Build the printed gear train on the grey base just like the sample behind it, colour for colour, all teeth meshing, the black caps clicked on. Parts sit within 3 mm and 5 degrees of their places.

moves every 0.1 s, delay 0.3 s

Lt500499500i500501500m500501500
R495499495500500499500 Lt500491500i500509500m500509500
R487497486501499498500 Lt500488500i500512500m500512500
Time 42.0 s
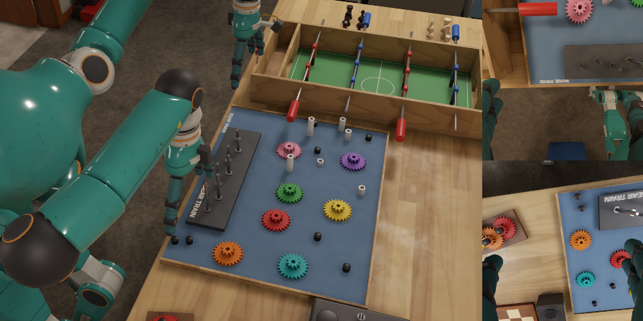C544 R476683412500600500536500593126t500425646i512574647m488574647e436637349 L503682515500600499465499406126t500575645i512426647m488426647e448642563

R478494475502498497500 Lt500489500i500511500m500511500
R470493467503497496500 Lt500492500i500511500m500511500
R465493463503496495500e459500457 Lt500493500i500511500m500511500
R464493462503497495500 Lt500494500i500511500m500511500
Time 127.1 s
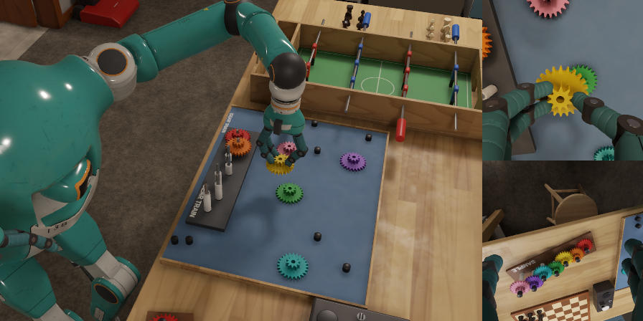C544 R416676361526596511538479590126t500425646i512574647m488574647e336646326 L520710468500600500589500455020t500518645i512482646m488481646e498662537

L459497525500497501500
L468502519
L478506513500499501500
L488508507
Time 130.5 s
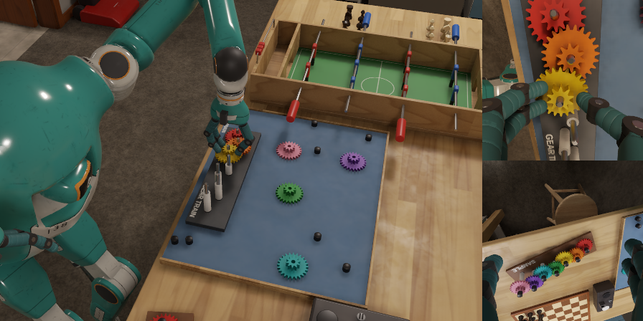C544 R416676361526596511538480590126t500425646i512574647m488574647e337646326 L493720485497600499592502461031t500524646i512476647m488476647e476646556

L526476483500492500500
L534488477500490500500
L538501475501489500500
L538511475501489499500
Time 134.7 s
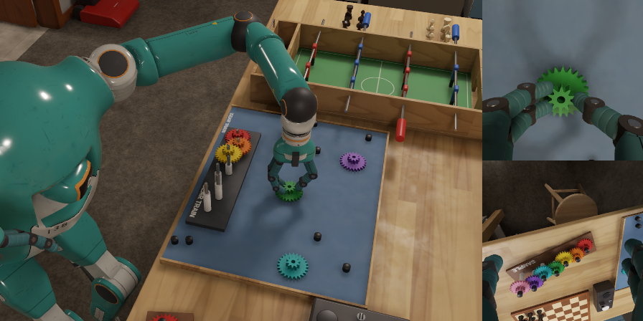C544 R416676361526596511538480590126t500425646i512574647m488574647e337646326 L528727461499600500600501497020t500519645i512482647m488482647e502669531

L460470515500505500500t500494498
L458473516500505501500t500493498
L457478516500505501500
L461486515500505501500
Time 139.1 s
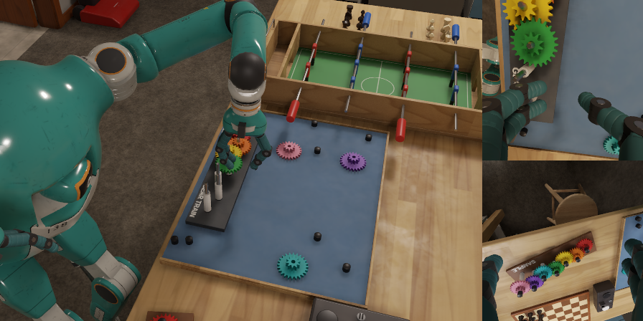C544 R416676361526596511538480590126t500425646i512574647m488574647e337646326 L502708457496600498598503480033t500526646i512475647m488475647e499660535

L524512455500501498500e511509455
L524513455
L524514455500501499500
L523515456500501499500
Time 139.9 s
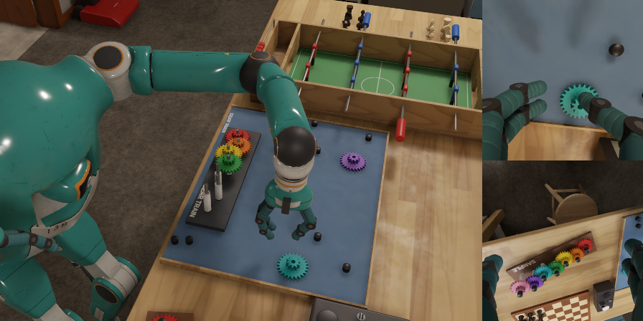C544 R416676361526596511538480590126t500425646i512574647m488574647e337646326 L523720415497600500597503478033t500526646i512475647m488475647e510673488

L503504494
L502502498
hold
hold
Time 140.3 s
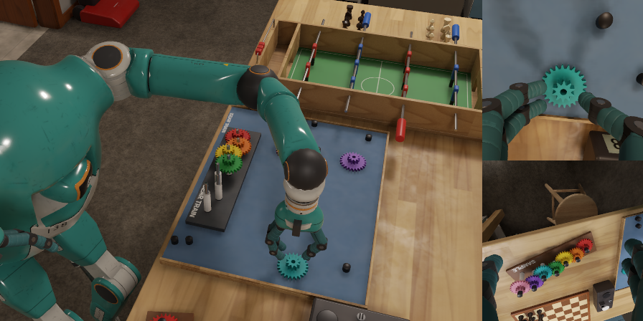C544 R416676361526596511538480590126t500425646i512574647m488574647e337646326 L526723410498600500598502478033t500526646i512475647m488475647e509674482

hold
L499506500
L499511499
L499512499
L500509500
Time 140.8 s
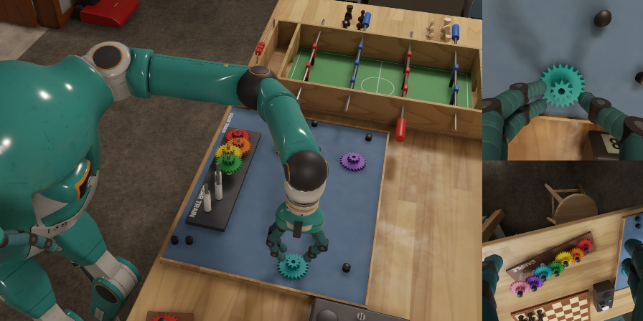C544 R416676361526596511538480590126t500425646i512574647m488574647e336646326 L526724409499600500598501478033t500526646i512475647m488475647e509675482

L500507500
L500505500
hold
hold
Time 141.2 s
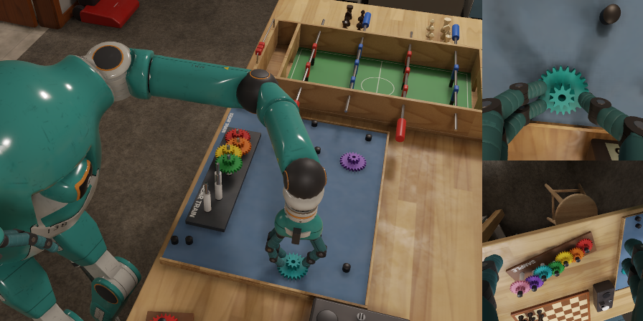C544 R416676361526596511538480590126t500425646i512574647m488574647e336646326 L526728409499600500598501478033t500526646i512475647m488475647e509676482

Lt500495500i500505500m500505500
Lt500494500i500506500m500506500
Lt500494500m500506500
Lt500494500i500506500m500506500
Lt500494500i500506500m500506500
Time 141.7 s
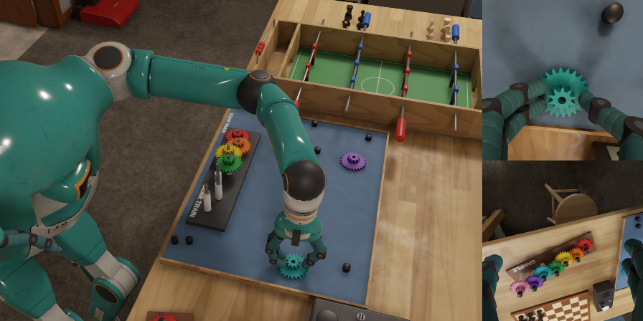C544 R416676361526596511538480590126t500425646i512574647m488574647e336646326 L526729409499600500598501478032t500525646i512476647m488476647e509677482

Lt500500499m500501499
Lt500497499i500502499m500503499
Lt500493497i500504498m500505498
Lt500491497i500504498m500506498
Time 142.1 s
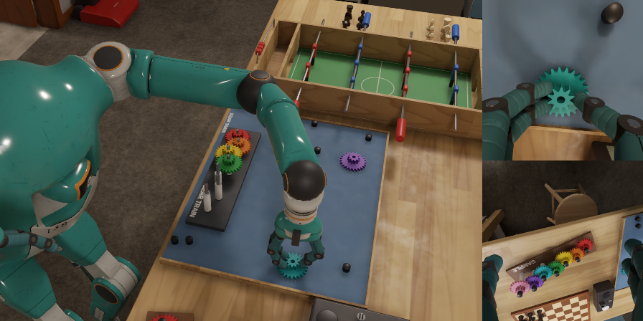C544 R416676361526596511538480590126t500425646i512574647m488574647e336646326 L526729409499600500598501478021t500519646i512482647m488481648e509677482

Li500505498
L500499500
Lt500493498
L500497500
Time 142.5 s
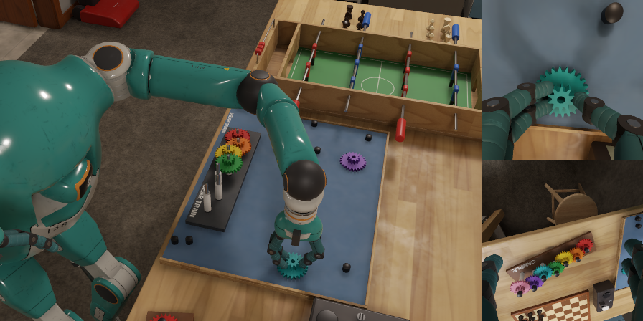C544 R416676361526596511538480590126t500425646i512574647m488574647e336646326 L526729409499600500598501478019t500519646i512482647m488482647e509677482

L498490503
L494482508
L487477519
L479475529
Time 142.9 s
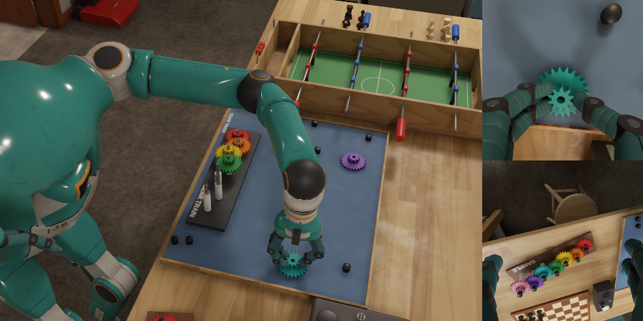C544 R416676361526596511538480590126t500425646i512574647m488574647e336646326 L526728409499600500598501478019t500519646i512482647m488482647e509677482

L475476535
L474478537
L474479537
L474479537
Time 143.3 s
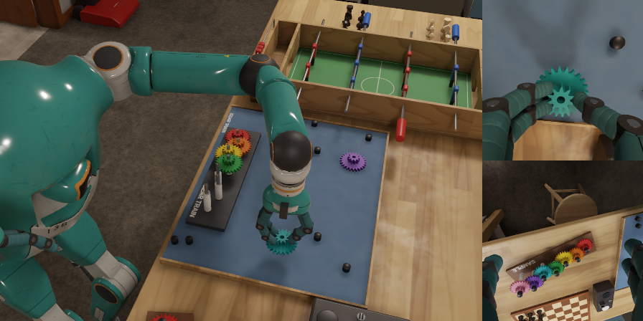C544 R416676361526596511538480590126t500425646i512574647m488574647e336646326 L519717419499600499598500478019t500519646i512482647m488482647e510673491

L473480538
L473481538
L473482539
L472485539
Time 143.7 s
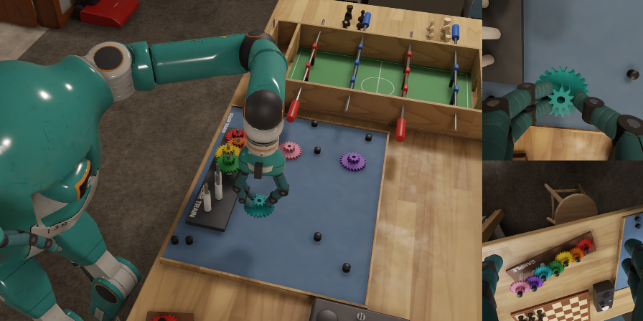C544 R416676361526596511538479590126t500425646i512574647m488574647e336646326 L508708435500600499598500478019t500519646i512482647m488482647e509668507

L472493539e482484539
L473501537e479484539
L478506529
L486508520
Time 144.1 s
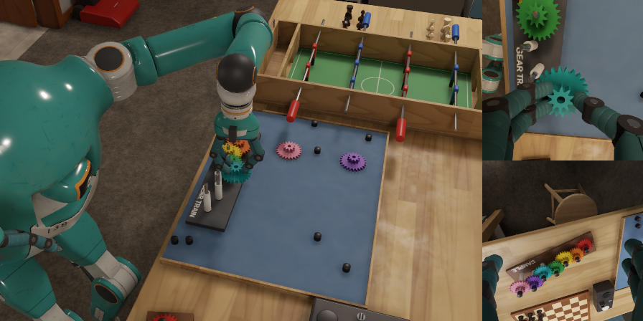C544 R416676361526596511538479590126t500425646i512574647m488574647e336646326 L496701453500600499598500478019t500519646i512482647m488482647e504662523

L492508511
L496506505
L499503502500499501500
hold
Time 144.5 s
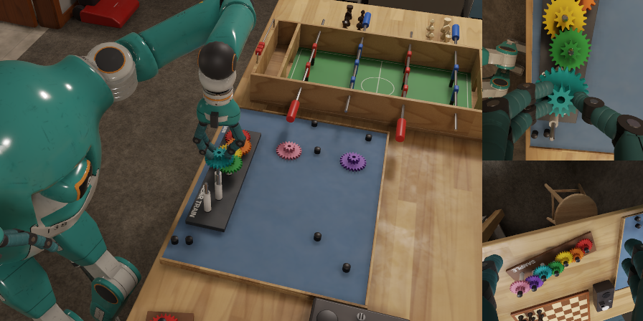C544 R416676361526596511538480590126t500425646i512574647m488574647e336646326 L488704464499600499598501478019t500519646i512482647m488482647e496657538

hold
hold
L500504499
L500507499
L500508500
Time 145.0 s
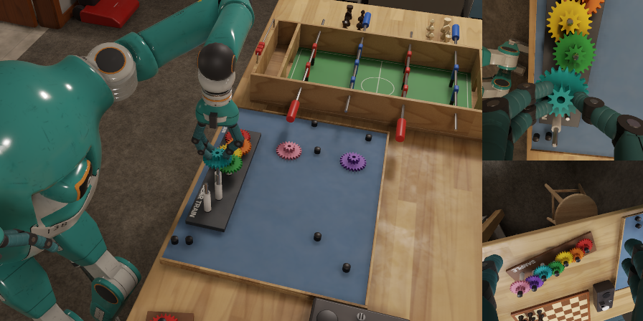C544 R416676361526596511538480590126t500425646i512574647m488574647e337646326 L487705465498600499598502479019t500519646i512482647m488482647e495656539

L500509500
L500513500
L500517500
L500514500
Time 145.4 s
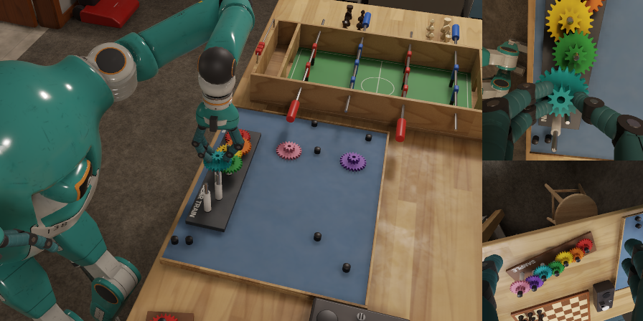C544 R416676361526596511538480590126t500425646i512574647m488574647e337646326 L487707465498600499598502479019t500519646i512482647m488482647e495657539

L500509500
L500505500
L500504500
hold
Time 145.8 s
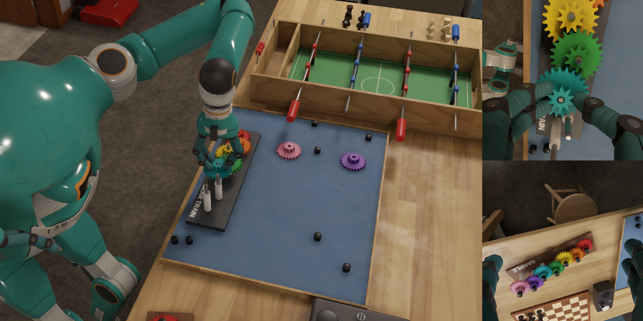C544 R416676361526596511538480590126t500425646i512574647m488574647e337646326 L487714465498600499598502479019t500519646i512482647m488482647e496659540

L500501500
hold
hold
Lt500495498i500504499m500504499
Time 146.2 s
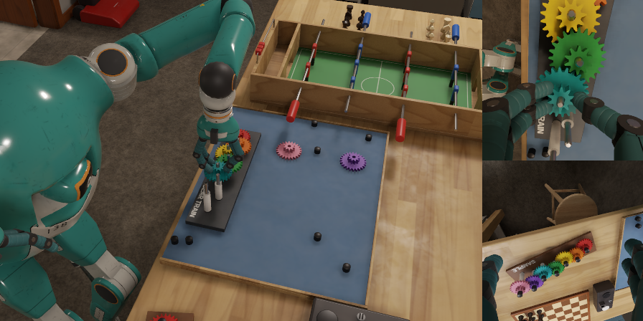C544 R416676361526596511538480590126t500425646i512574647m488574647e337646326 L487715465498600499598502479019t500519646i512482647m488482647e496660540

Lt500498500i500501500m500501500
Lt500501500i500499500m500499500
Lt500502500i500498500m500498500
Lt500503500i500496500m500497500
Lt500504500i500495500m500495500
Lt500505500i500494500m500494500
Li500497500m500497500
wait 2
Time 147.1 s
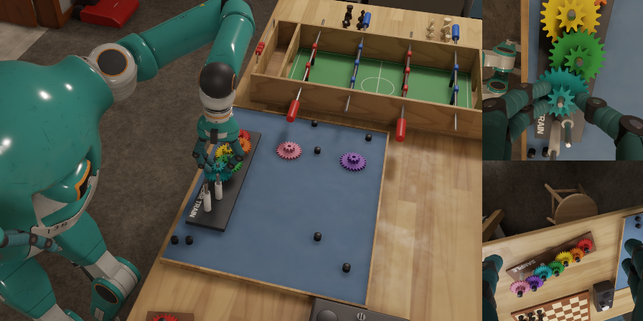C544 R416676361526596511538480590126t500425646i512574647m488574647e337646326 L487715465498600499598502479028t500523646i512478647m488478647e496660540

L500498500i500499500m500499500
L501489500
L506480502
L521479506501498500500
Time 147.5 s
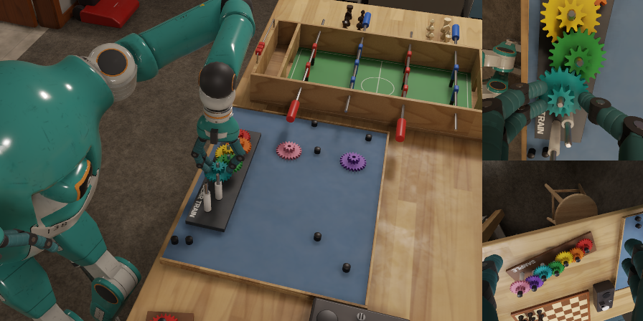C544 R416676361526596511538480590126t500425646i512574647m488574647e337646326 L487715465498600499598502479033t500526646i512476647m488476647e496660540

L536484509501496500500
L545494512500496500500
L549502513500496500500
L550507513500495500500
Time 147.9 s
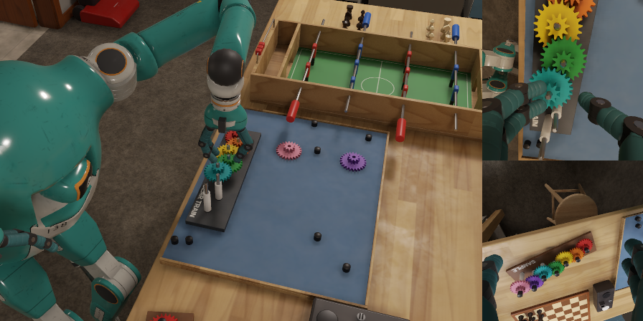C544 R416676361526596511538480590126t500425646i512574647m488574647e337646326 L493708467498600500598502481034t500526646i512475647m488475647e495657541

L549509513500495499500
L549509513500495499500
L549509513500495499500
L549510513500495499500
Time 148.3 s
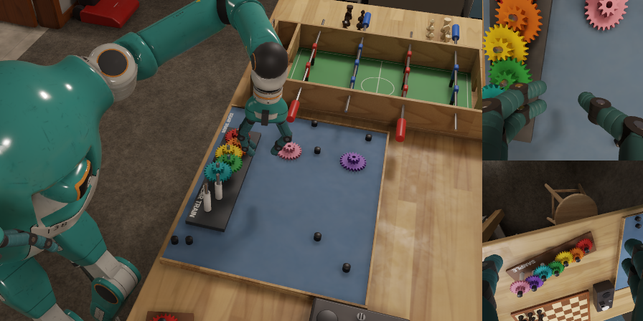C544 R416676361526596511538480590126t500425646i512574647m488574647e337646326 L515709472497600499599503488034t500526646i512475647m488475647e493658543

L549511513501495499500
L549512512501495499500e511508484
L549512512500496499500e513510482
L549512512500496499500e513512479
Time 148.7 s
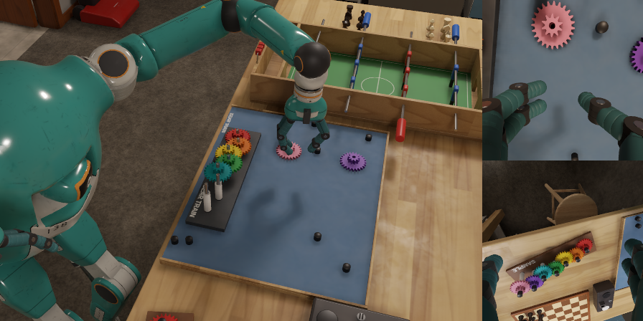C544 R416676361526596511538480590126t500425646i512574647m488574647e337646326 L537713478498600499600502496034t500526646i512475647m488475647e496661541

L546514511500495499500
L537512508500496498500
L526510506500498499500
L516507503500499499500
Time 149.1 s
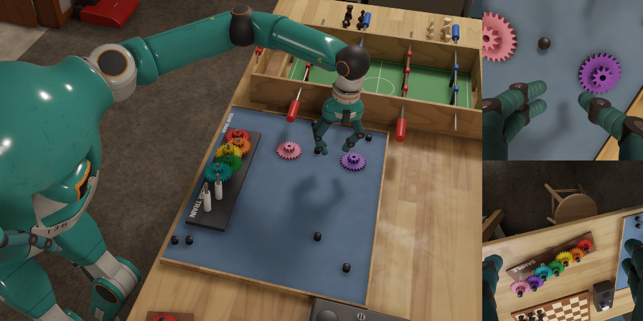C544 R416676361526596511538480590126t500425646i512574647m488574647e337646326 L558719483497600499600503503034t500526646i512475647m488475647e501666532

L509505501
L505503500501499499500
hold
hold
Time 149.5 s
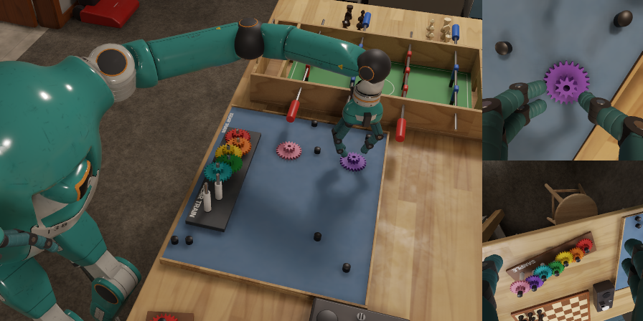C544 R416675361526596511538480590126t500425646i512574647m488574647e337646326 L568723486498600499600502506034t500526646i512475647m488475647e505670524

hold
L500506501
L500511501
L500512501499500500500
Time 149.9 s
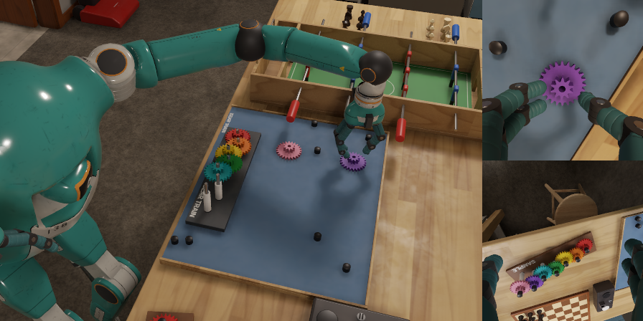C544 R416676361526596511538480590126t500425646i512574647m488574647e337646326 L569723486498600500600502507034t500526646i512475647m488475647e505670523

L500509500
L500506500
L500505500
hold
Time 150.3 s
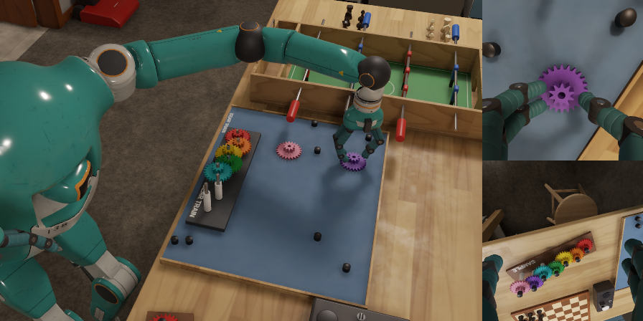C544 R416676361526596511538480590126t500425646i512574647m488574647e337646326 L569727486498600499600502507034t500526646i512475647m488475647e505672524

hold
Lt500495499i500505499m500506499
Lt500494499i500506499
Lt500494500i500506500m500506500
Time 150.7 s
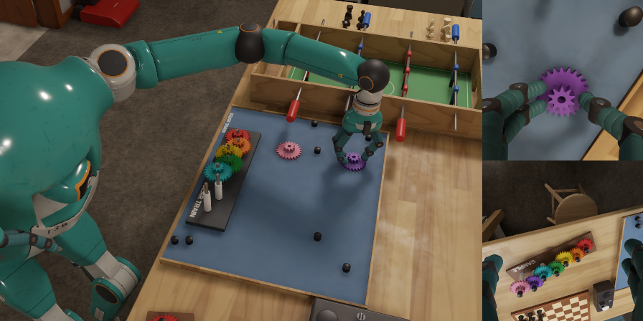C544 R416676361526596511538480590126t500425646i512574647m488574647e337646326 L569729486498600499600502507034t500526646i512475647m488475647e505673524

Lt500495500i500505500m500505500
Lt500495500i500505500m500505500
Lt500501500i500502500m500506500
Li500500499m500506500
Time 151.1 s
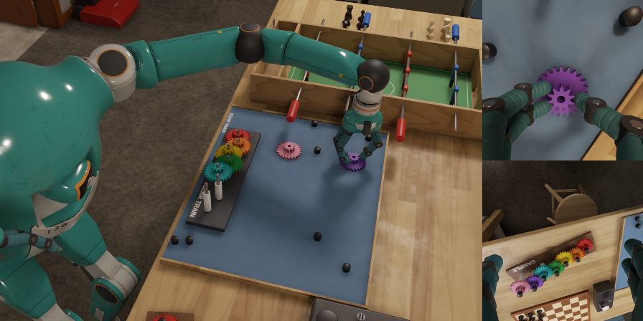C544 R416676361526596511538480590126t500425646i512574647m488574647e337646326 L569729486499600499600502507023t500520646i512480647m488480647e505673524

Lt500496499i500503499m500503499
Lt500491497i500504499m500503498
Lm500501498
Lt500493498m500503498
Lm500504498
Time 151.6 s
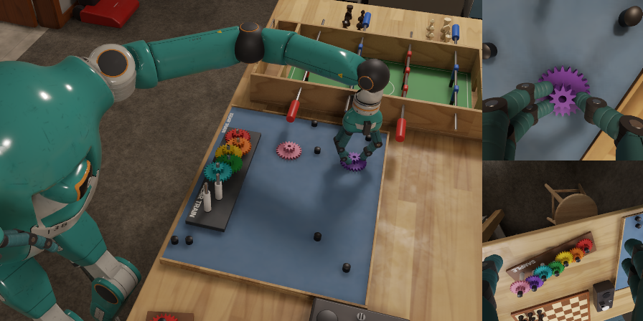C544 R416676361526596511538480590126t500425646i512574647m488574647e337646326 L569729486499600499600502507021t500520646i512482646m488483647e505673524

L500499499m500505499
hold
L499498500i500504499
L495490499
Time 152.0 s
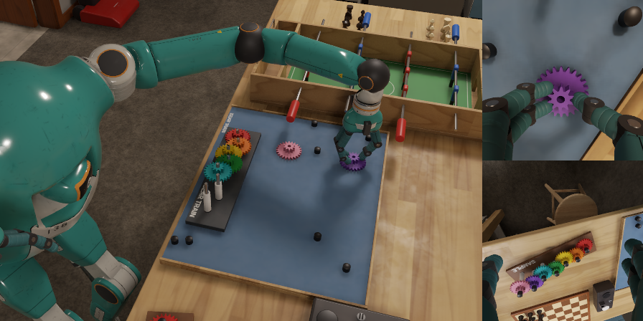C544 R416676361526596511538480590126t500425646i512574647m488574647e337646326 L569729486499600499600502507019t500519645i512482647m488482647e505673524

L488482496500501500500
L474479490500504500500i500505498
L461480484500505500500
L455482482500506500500
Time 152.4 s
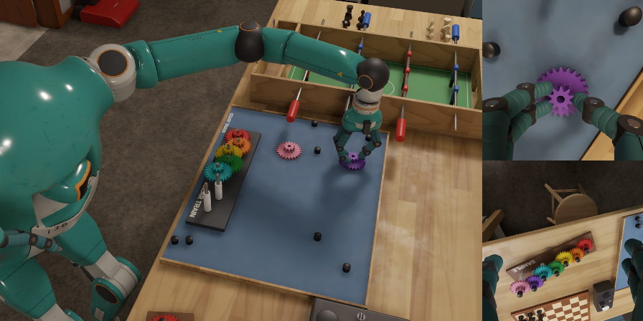C544 R416676361526596511538480590126t500425646i512574647m488574647e337646326 L569727486499600499600502507019t500518646i512482647m488482647e505672525

L453483482500506500500
L453484482500506501500
L453484481500506501500
L452485481500506501500
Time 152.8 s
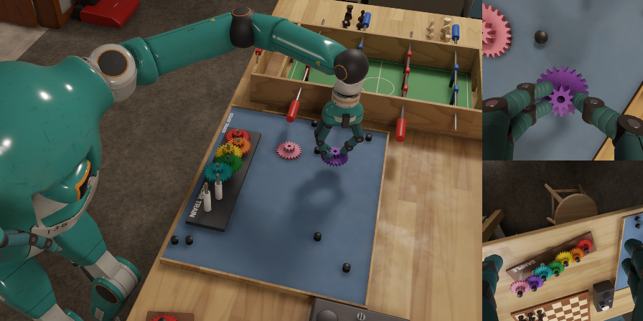C544 R416676361526596511538480590126t500425646i512574647m488574647e337646326 L554718480500600499600500500019t500519646i512482646m488482647e501666533

L452486481500507501500
L452486481500507501500
L453486481500506501500
L453488480500506501500e503493494
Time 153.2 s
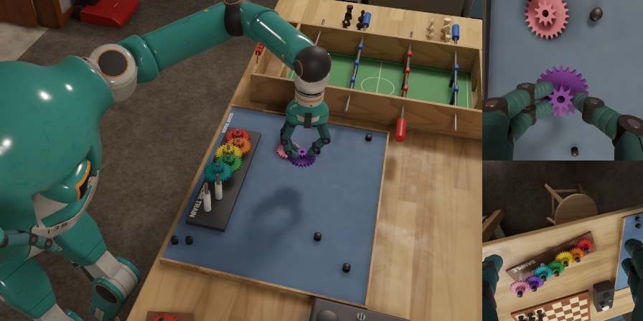C544 R416676361526596511538480590126t500425646i512574647m488574647e337646326 L533711472500600500600500490019t500519646i512482646m488482647e497662538

L452488480500507501500e506495489
L452489480500507501500
L454492481500506501500
L463495485499505501500
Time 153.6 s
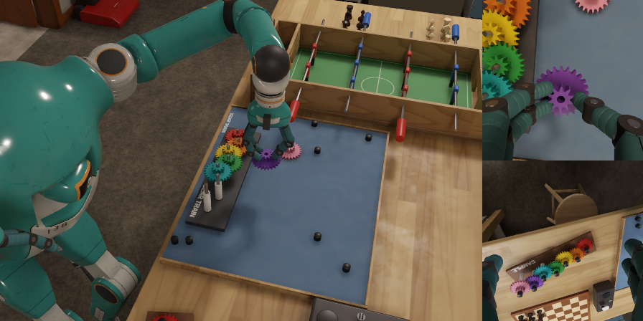C544 R416675361526596511538480590126t500425646i512574647m488574647e337646326 L512705464500600500598500481019t500519646i512482646m488482647e498660536

L473500489499504501500
L484503493500502501500
L491504496
L496503498
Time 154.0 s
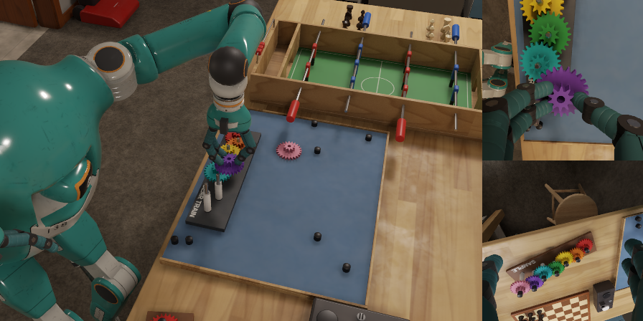C544 R416676361526596511538480590126t500425646i512574647m488574647e337646326 L491701456500600499596500471019t500519646i512482646m488482647e502660528

hold
hold
hold
L501503500500501501500
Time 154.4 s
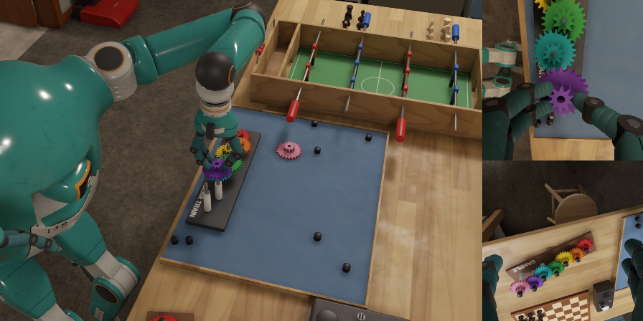C544 R416676361526596511538480590126t500425646i512574647m488574647e337646326 L487703454499600500595501470019t500519646i512482646m488482647e503661526

L501507500
L501508500500500501500i500504499m500506498
L501509500
L500513500
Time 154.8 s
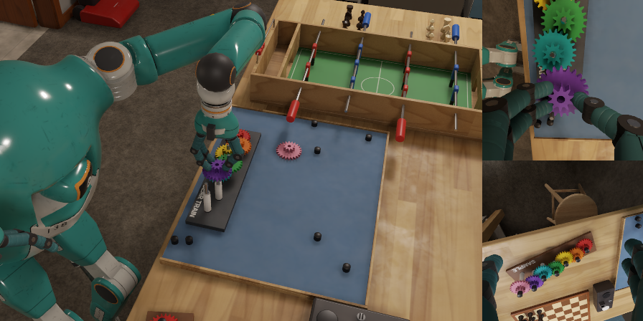C544 R416676361526596511538480590126t500425646i512574647m488574647e336646326 L487704454498600500595502469019t500519646i512482646m488482647e503661526

L500517500
L500514500
L500509500
L500505500
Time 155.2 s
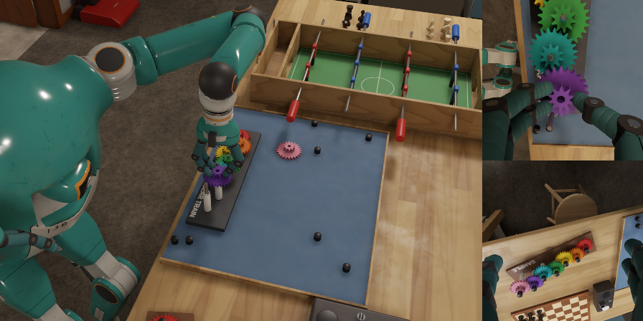C544 R416676361526596511538480590126t500425646i512574647m488574647e336646326 L487710454497600500595502469019t500519646i512482646m488483647e503664527

L500504500
hold
hold
hold
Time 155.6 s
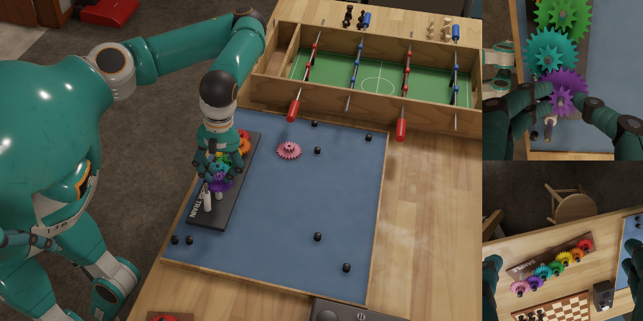C544 R416676361526596511538480590126t500425646i512574647m488574647e336646326 L487713454498600500595502469019t500519646i512482646m488483647e503665527

Lt500497499i500502500m500503499
Lt500499500i500501500m500501500
Lt500502500i500499500m500498500
Lt500503500i500497500m500497500
Lt500504500i500496500m500496500
Lt500505500i500494500m500494500
hold
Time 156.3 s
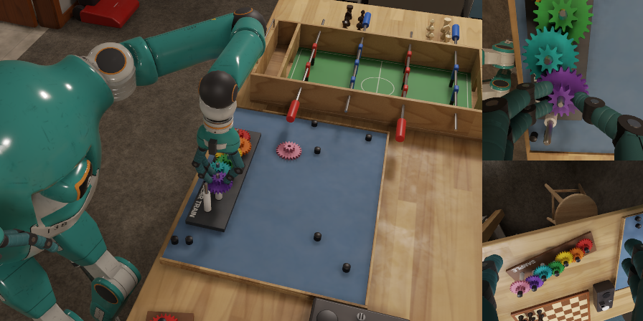C544 R416676361526596511538480590126t500425646i512574647m488574647e336646326 L487713454497600500595502469021t500520646i512482647m488482647e503665527

Li500498500m500498500
hold
hold
L500495501i500499500m500499500
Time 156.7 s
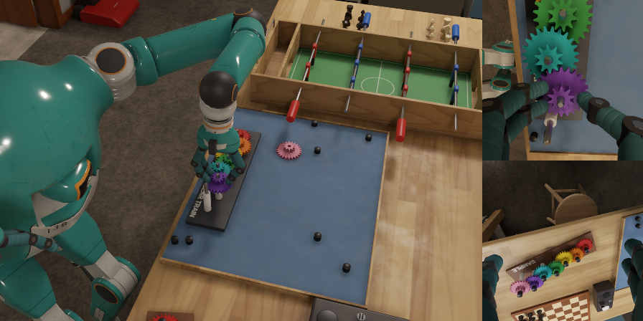C544 R416676361526596511538480590126t500425646i512574647m488574647e336646326 L487713454497600500595502469031t500525646i512476647m488476647e503665527

L502484502
L510479509500499500500
L521482521500497500500
L530492531500495500500
